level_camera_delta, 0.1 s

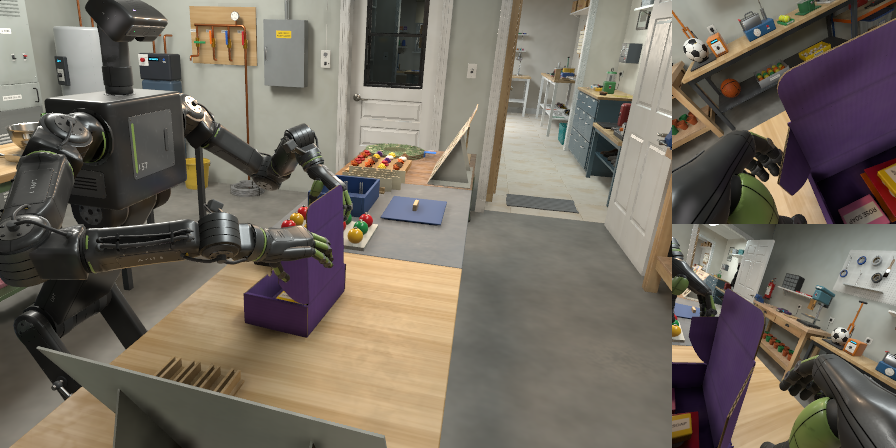R -55 420 907, 24 85 48, 82 -44 37, 61, tips 15 9 125, 21 85 125, 4 87 125, -12 88 122, -28 90 109. L -12 432 1229, -9 97 -24, -95 0 32, 52, tips 14 -13 125, 21 -81 125, 4 -80 125, -13 -81 121, -27 -82 110. Base. Camera 617, 1 34 94, 100 -3 0

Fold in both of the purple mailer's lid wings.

R514501520495485498508t500495500i500504500m500503500r500501500l500502499 L500500500500500500500t500500500i501500500m500500500r500500500l500500500 B500500500
